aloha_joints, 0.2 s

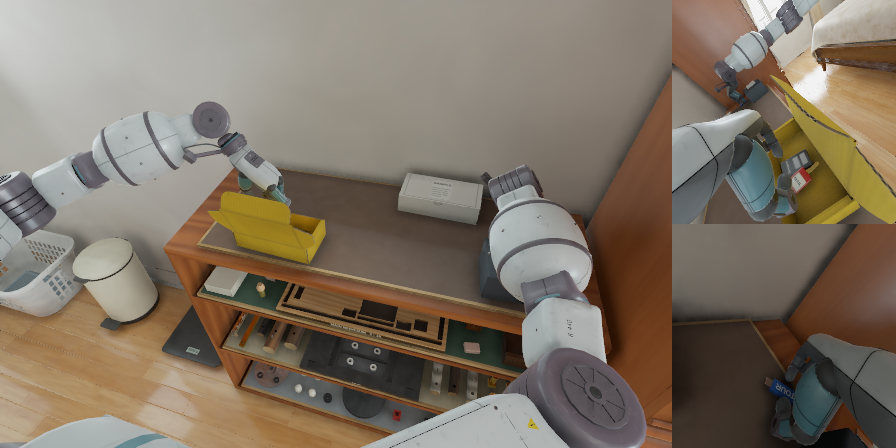R joints 102 54 -70 66 43 -78 73, 897 -621 11, -1 -1 -100, 52 -85 0, 17, tips 24 32 133, 26 84 135, 9 54 93. L joints 107 34 -71 87 105 -74 -48, 766 20 99, 1 -2 -100, 11 99 -2, 18, tips 24 -31 133, 26 -84 135, 8 -55 81. Torso joints 389. Base. Camera 134 -401 715, 69 26 -68, 31 -95 -5
[1.870, 0.588, -1.235, 1.511, 1.834, -1.284, -0.836, 0.15, 0.024, -0.031, 0.133, 0.026, -0.084, 0.135, 0.008, -0.055, 0.081, 1.782, 0.936, -1.226, 1.153, 0.744, -1.358, 1.270, 0.15, 0.024, 0.032, 0.133, 0.026, 0.084, 0.135, 0.009, 0.054, 0.093, 0.389, 0.000, 0.000, 0.000]

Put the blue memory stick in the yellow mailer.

[1.855, 0.700, -1.202, 1.571, 1.825, -1.228, -0.745, 0.19, 0.024, -0.029, 0.133, 0.025, -0.087, 0.135, 0.008, -0.055, 0.088, 1.780, 0.936, -1.227, 1.153, 0.743, -1.355, 1.271, 0.15, 0.024, 0.031, 0.133, 0.026, 0.084, 0.135, 0.008, 0.054, 0.093, 0.390, 0.000, 0.000, 0.000]
